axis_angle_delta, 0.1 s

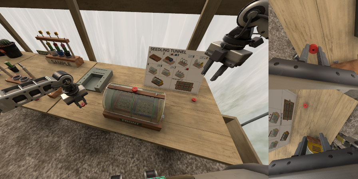R 400 -370 287, 0 0 -100, -97 -23 0, 38. L 464 279 60, 0 0 -100, 64 -77 0, 25. Base. Head -6 47. Camera 119 -8 532, 68 -7 -73, -10 -99 0

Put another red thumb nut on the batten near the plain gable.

right position: 0.0 0.0 0.0
left position: -0.1 -1.2 4.9; rotation: 0.00 0.00 1.00 1.5; gripper: 0.0
base: 0.0 0.0 0.0
head: -0.1 0.0
